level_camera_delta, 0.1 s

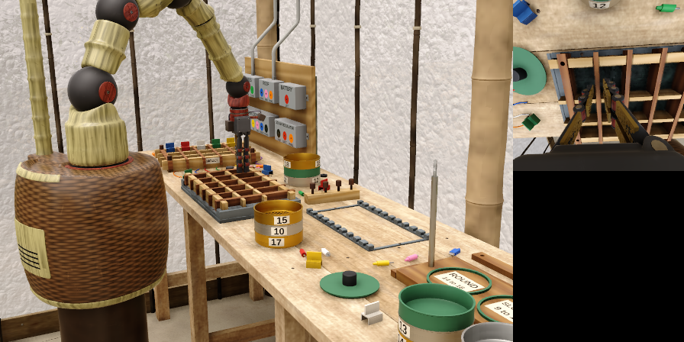R -69 518 2115, 0 100 0, 37 0 -93, 21. Base. Camera 605, -1 25 97, 100 3 0

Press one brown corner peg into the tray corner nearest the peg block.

R533458479500517500505 B500500500
